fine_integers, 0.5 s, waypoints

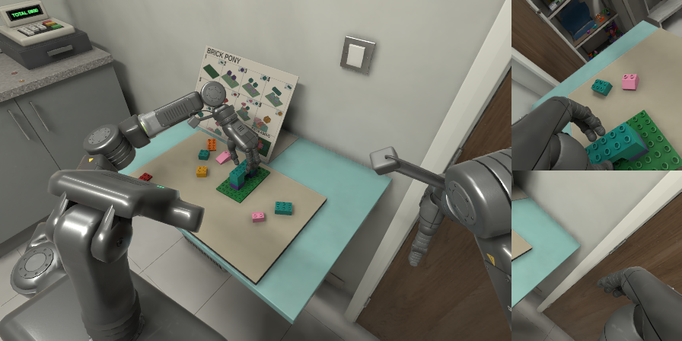R 422 -318 295, 0 0 -100, 100 0 0, 96, tips 15 -12 123, 21 106 124, 4 106 125, -13 107 122, -28 104 102. L 583 140 87, -1 -2 -100, 7 100 -2, 32, tips 15 -22 124, 23 -69 126, 7 -69 125, -10 -42 56, -22 -42 51. Base. Camera 58 -241 681, 61 39 -69, 53 -85 -1
42169,-31750,29511,-22193,-22195,35,9600,1495,-1204,12306,2111,10565,12424,395,10633,12532,-1254,10668,12163,-2815,10436,10223,58324,14022,8736,-1054,-31329,255,3151,1470,-2234,12435,2335,-6877,12586,661,-6893,12498,-972,-4197,5605,-2201,-4164,5065,0,0,0

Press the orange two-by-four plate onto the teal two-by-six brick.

42103,-31763,29517,-22192,-22188,33,9600,1492,-1200,12307,2112,10562,12425,393,10631,12533,-1256,10666,12164,-2815,10434,10224,59875,17541,11747,925,-31325,236,4453,1470,-1633,12434,2333,-7643,12585,661,-7644,12498,-969,-4063,6380,-2159,-3955,5708,0,3,0
